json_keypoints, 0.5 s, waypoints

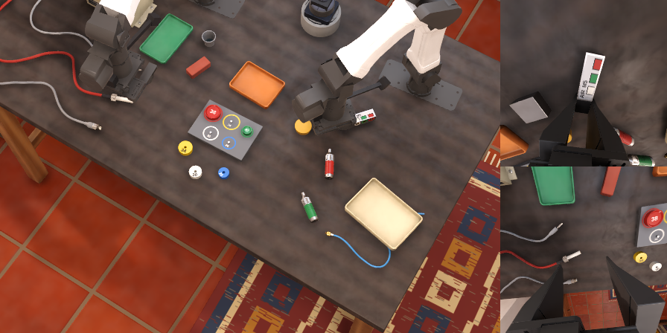R 396 -295 121, -3 2 -100, -1 100 2, 75. L 246 182 17, -1 0 -100, 71 70 -1, 22. Camera 1154 409 1799, -36 -19 -91, -45 89 -1
{"right": {"points": [399.5, -297.9, 240.7, 396.7, -342.6, 119.7, 395.9, -247.6, 121.9]}, "left": {"points": [246.8, 182.5, 137.4, 260.6, 197.0, 17.2, 230.9, 167.8, 17.5]}}

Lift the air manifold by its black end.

{"right": {"points": [399.6, -297.8, 240.7, 396.7, -336.1, 119.8, 396.0, -254.0, 121.7]}, "left": {"points": [246.4, 182.8, 133.5, 266.5, 203.6, 13.3, 224.0, 161.8, 13.7]}}
